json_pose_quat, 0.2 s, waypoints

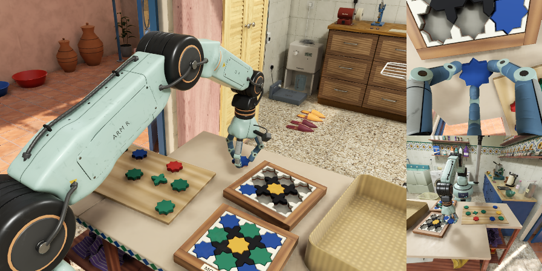R 632 -115 73, 0 1 -100, -56 83 1, 45, tips 0 -30 146, 28 15 146, -26 16 146. Base. Camera -229 -378 641, 80 37 -48, 42 -91 0
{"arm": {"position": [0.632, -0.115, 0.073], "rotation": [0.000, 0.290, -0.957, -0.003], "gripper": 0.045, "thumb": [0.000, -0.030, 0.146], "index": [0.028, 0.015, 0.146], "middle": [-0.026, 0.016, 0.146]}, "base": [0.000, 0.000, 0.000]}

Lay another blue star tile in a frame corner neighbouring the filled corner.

{"arm": {"position": [0.646, -0.165, 0.071], "rotation": [0.000, 0.295, -0.956, 0.001], "gripper": 0.030, "thumb": [0.000, -0.028, 0.145], "index": [0.022, 0.012, 0.145], "middle": [-0.024, 0.014, 0.146]}}
